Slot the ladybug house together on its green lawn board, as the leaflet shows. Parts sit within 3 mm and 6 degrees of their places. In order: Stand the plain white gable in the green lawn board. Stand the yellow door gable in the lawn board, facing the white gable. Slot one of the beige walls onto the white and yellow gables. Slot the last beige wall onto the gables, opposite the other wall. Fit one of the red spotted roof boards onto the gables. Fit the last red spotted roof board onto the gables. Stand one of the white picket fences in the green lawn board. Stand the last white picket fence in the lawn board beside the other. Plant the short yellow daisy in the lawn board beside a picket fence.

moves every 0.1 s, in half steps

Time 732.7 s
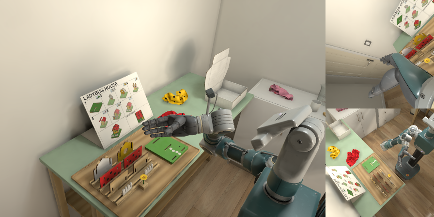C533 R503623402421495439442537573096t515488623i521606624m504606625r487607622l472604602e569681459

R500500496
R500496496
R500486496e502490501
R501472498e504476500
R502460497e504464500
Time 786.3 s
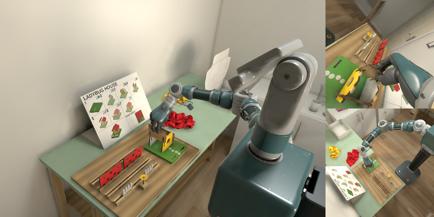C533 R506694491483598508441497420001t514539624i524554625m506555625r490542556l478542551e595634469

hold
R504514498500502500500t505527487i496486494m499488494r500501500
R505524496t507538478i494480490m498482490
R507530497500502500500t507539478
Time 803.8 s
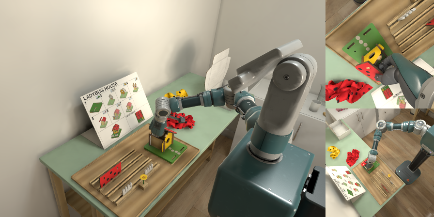C533 R514701504519558579464579451001t514537625i523552625m506554624r490543556l478542551e586625471

Ri498493497m500495498
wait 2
R498508492499500502500
R496510491499502502500
R496510491
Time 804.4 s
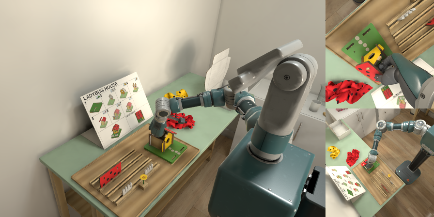C533 R514701504520558579463579451001t514536625i523552625m506553624r490543556l478542551e586625471

R498508492500500500500t504522492m500497498
R498508492i499495498
hold
R499498497500500500500i499496498m499498499
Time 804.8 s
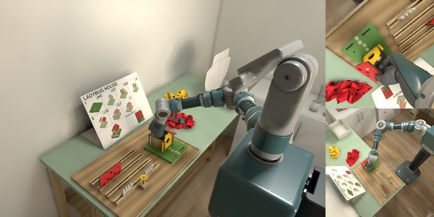C533 R513701504520557579463579452001t514536625i523551625m507553624r490543556l478542551e585626471

hold
Ri499495498
Rm500496498
R499498497500500500500
Ri499493497
hold
R500500496
R499498497
hold
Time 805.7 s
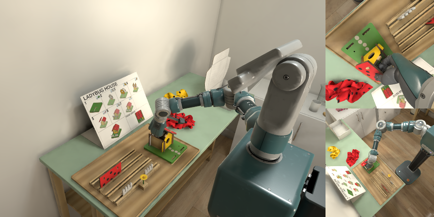C533 R513701504520557580463580452001t515538625i524553625m507555624r490543556l478542551e586625471

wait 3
Rt501511497i499496499m500497499
Rt500501500i500499500m500499500
Rt500499500i500501500m500501500
Rt500499500i500502500m500502500
Rt500499500i500502500m500503500
R502498497t500498500i500503500m500503500
Rt500494499i500506500m500506500r500499502l500499501
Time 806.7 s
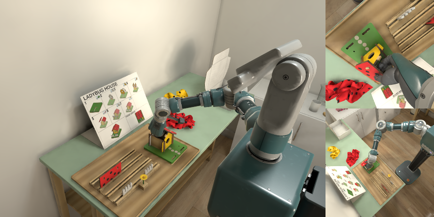C533 R513701504520557579463579452007t515535625i524556625m507558625r490543556l478542551e586625471

Rt500495499i500506500m500504500r500498506l501498505
Rt500497499m500504500r500499504l500498503
Rm500504501r500497504l501498505
Ri499501500m499504501r500498504l500499504
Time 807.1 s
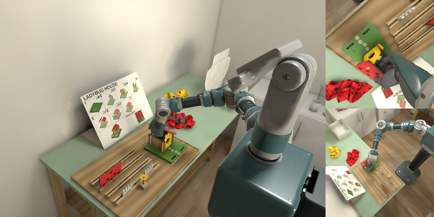C533 R514701504520557579463579452016t515531624i524562625m507561624r490541561l478540555e586625471

R502498497
R504498498498498499500
Rm500503501r500500502l501500502
R501498498500500500500r500501501
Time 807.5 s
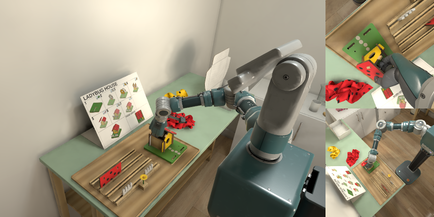C533 R514701504519558579464579451017t515531624i523562625m506563625r490539565l478539559e586625471

Rr500501501
hold
R499494490
R496484476
R492474467497502501500m500499500
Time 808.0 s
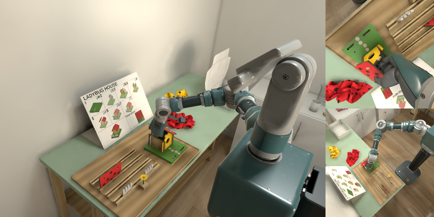C533 R513699502519558579463579451018t515531624i523563625m506564626r490540566l479539560e586625471

R488472462493506503500
R486474466489512503500
R481478470485518505500
R480482476480522506500
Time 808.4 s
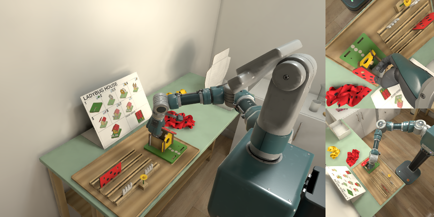C533 R510694495524564573457574448017t515531624i523563625m506563626r490540566l479539560e585623471

R480488476476524509500
R479492478473526509500
R480496479473526509500
R479496480473526509500
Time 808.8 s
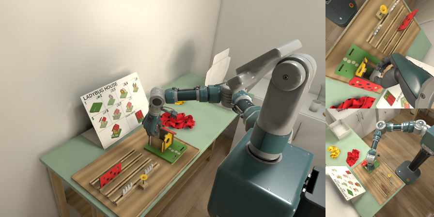C533 R506693490531578554443561445017t515531624i523563625m506563626r490540566l479539560e582624471

R479496480473526509500
R479498480474526508500i500501500
R481500481474526508500
R479500480476526509500
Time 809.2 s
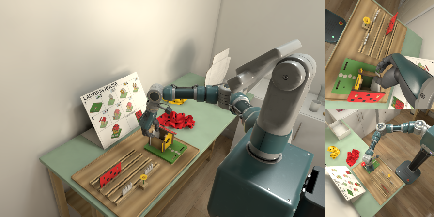C533 R502693486535588531429547447018t515531624i523563625m506563626r490540566l479539560e579626470

R481500481475528510500
R481500481473528509500t500499500e492510498
R481502481473526509500e492510498
R481504481474526508500
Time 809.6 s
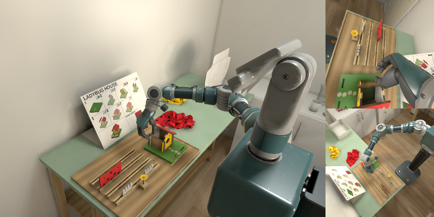C533 R497694482532594507417532455018t515530624i523563625m506563626r490540566l479539560e578628470

R481504481473526509500
R481502481475526510500
R484504481476526509500
R483504482474526508500m500501500
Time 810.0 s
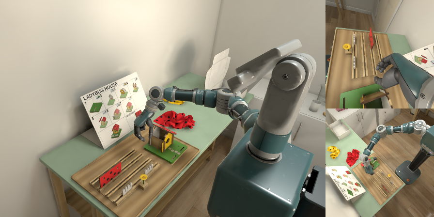C533 R493695477525595483407519468019t515530624i523563625m506563626r490540566l479539560e578632469

R483506482473526509500
R481506481475526510500
R484506481475528510500
R484506481474528508500t500499500i500501500
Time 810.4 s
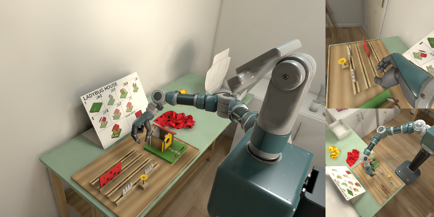C533 R488697473513591461402508484019t515530624i523563625m506564626r490540566l479539560e580637468

R484506481474526508500
R482508480473526509500
R484508481473526509500e513522494
R485508479473526509500e516520493
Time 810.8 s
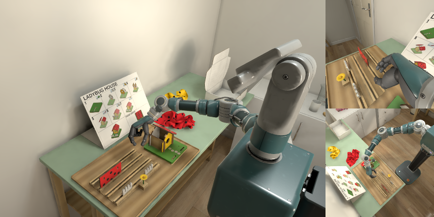C533 R484698469499582443400500503021t515529624i523564625m506564626r490540566l479539560e583642467

R485508479476526509500
R485510479476528509500
R484510481473528509500
R485512479473526509500
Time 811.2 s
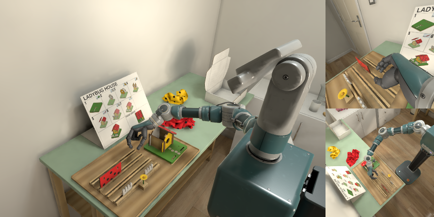C533 R480700465481569430403496523021t515529624i523564625m506564626r490540566l479539560e587647465

R483512478473526509500
R484512476473526509500
R486512477473526509500
R486514477476526509500
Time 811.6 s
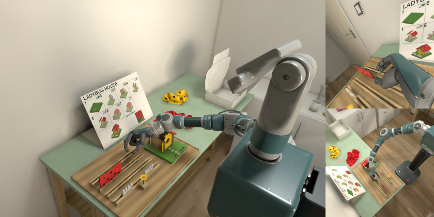C533 R476702460463553424409497542021t515529624i523564625m506564626r490540566l479539560e590655461

R484516476476526509500
R483518473477524507500e508550467
R480522471480520506500e502556462
R482518475485514505500e497546466
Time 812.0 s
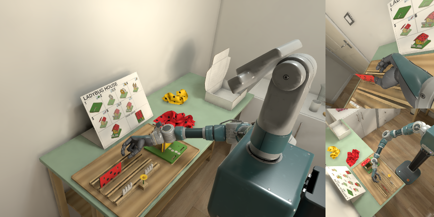C533 R472705455447538424418500557021t515529624i523564625m506564626r490540566l479539560e592664455

R492510486493508503500
hold
R501498498
hold
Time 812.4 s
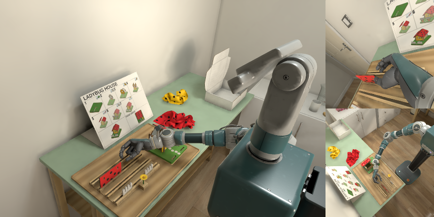C533 R470707454444535425420501560021t515529624i523564625m506564626r490540566l479539560e592667453

R495504492
R488514481500498500500
R483524473t500501500i500499500m500499500
R482524475500498500500
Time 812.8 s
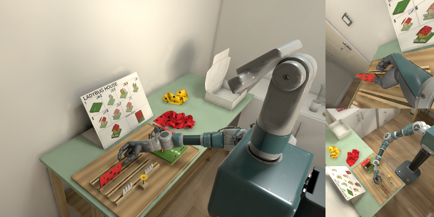C533 R468709451445534424419501559020t515529624i523564625m506564626r490540566l479539560e589669451

R486520480m500499499
R490516482t501507498i500497499m500496498r500500499l500500499
R494514487t500501500i500499500m500499500r499500500l500500499
R496506491t500507498i500497499m500497499r500500499
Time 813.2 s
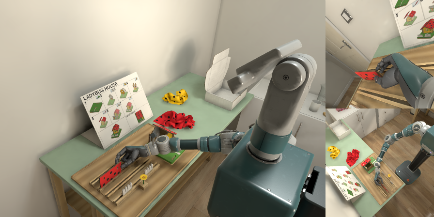C533 R466713448445534424419501559014t516533623i523562625m506561624r490540565l479539559e587672449

Rt501511497i499494498m500494498r500500497l500500497
Rt501515495i499492498m500492497
R501498498t500497502i501499501m500499501r500500502l500500501
Rt499494502i501503501m500503501r500500503
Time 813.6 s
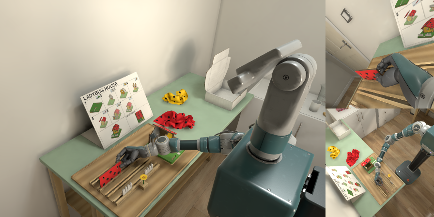C533 R466714448445535424419501559003t516539622i523558624m506557624r490540563l479539557e586672448

Rt500502500i500500499m500499500r500501501l500500501
Rt501515495i499493498m500493497r500500497l501500497
Rt502517494i498492498m500491497l501500497
Rt500496501i500504501m500502501r500500502l500500502
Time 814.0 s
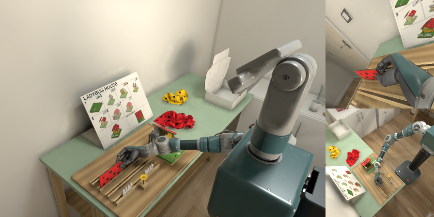C533 R466714448445535424419501559002t516540622i523557624m506556624r490540563l479539556e586672448

Rt500502500i500501500m500499500r500500501l500500502
Rt501510497i500496499m499496498r500501498l500501499
Rt501515495i499493498m499493497r500500497
Rt501515494i499493497m499492496r500500497
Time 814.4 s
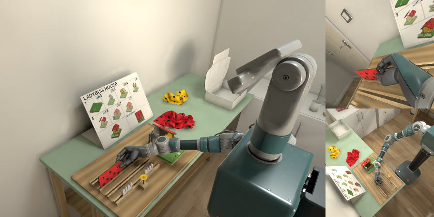C533 R466714448445535424419501559002t516541623i523558625m506557624r490541562l479540556e586672448

Ri499493497m500491496r500500497l501501498
Rl500501498
Ri499493498r500500497l500500498
Rr500501497l500500498
hold
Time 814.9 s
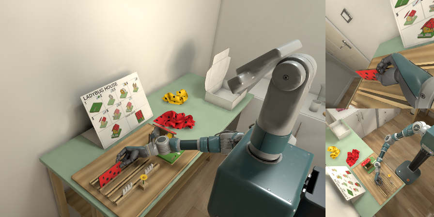C533 R466714448445535424419501559001t516541623i524558624m506556624r491541558l479541553e586672448

Rt502518492i498491497m499490495r499501498l500501498
Rt502522490i498489496m499488494r499501499e498514487
Rt502523489e498524476
Ri498489495m499487494r500501499e498530468
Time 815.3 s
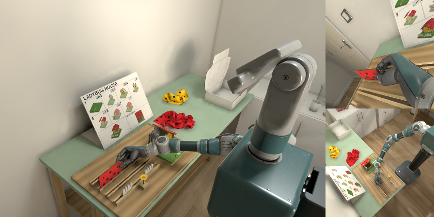C533 R466713448445534424419501559000t516541623i523557624m506556624r490542556l478542552e587675446

Rr500501499l500500499e495530466
Re492530463
Re491530462
R504492498500502500500e496526467
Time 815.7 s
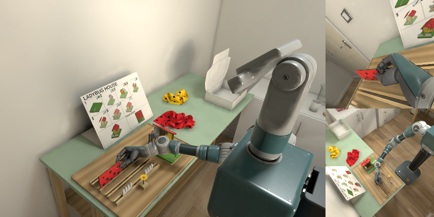C533 R465713448445535424419501559000t516541623i523557624m506556624r490543556l478542551e585681439

R507474500498504499500e509512485
R512460503494508499500
R518456509489514498500
R526460511485520498500
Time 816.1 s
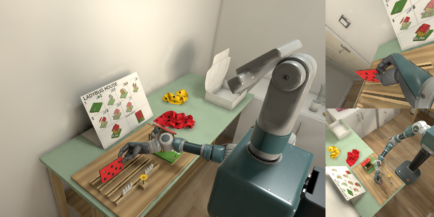C533 R468706450439531427424505565000t515541623i523557624m506556624r490543556l478542551e590682438

R531466514483526497500
R537474516482530496500
R539476517479532496500
R541480518479532496500
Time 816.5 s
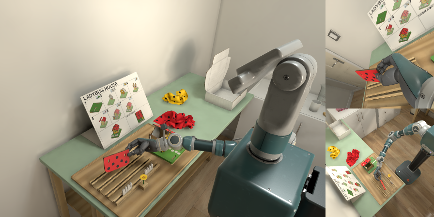C533 R476700454425524438441517579000t515541623i523557624m506556624r490543556l478542551e604677442

R542482516478530498500e553482502
R540482515478530498500e545516464
R540484515478532498500e535544435
R542486519479532496500e526550422
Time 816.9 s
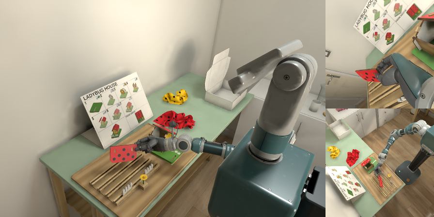C533 R484697459413517453460531586000t515541623i523557624m506556624r490543556l478542551e613679436

R543488522479532496500e517546422
R543490522479532496500e509540424
R543492522479532496500e503536427
R542492519479532496500e497530432
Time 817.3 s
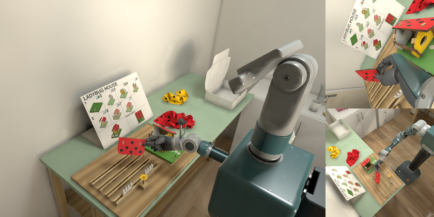C533 R493694465405514472481546587000t515541623i523557624m506556624r490543556l478542551e616688419

R542492519479532496500
R541494521479532496500
R540496519479532496500
R540494519479530496500
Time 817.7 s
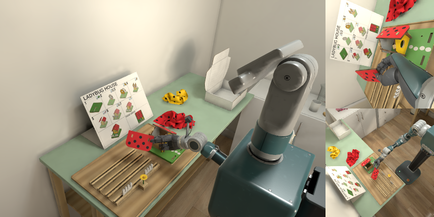C533 R502693471401514493503559581000t515541623i523557624m506556624r490543556l478542551e613693407

R540496519479530496500
R541498521480532497500
R540498519480532497500i499490496m499487492
R540500519480530495500e482506484
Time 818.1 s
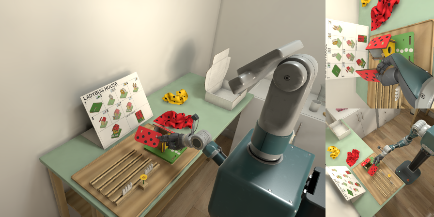C533 R511693476402517513522570568000t516541623i523557624m506556624r490543556l478542551e608696398

R540502522480530495500e495500504
R538508526483528497500e503498511
R537512527487522499500e502500508
R530512520489516498500e501500503
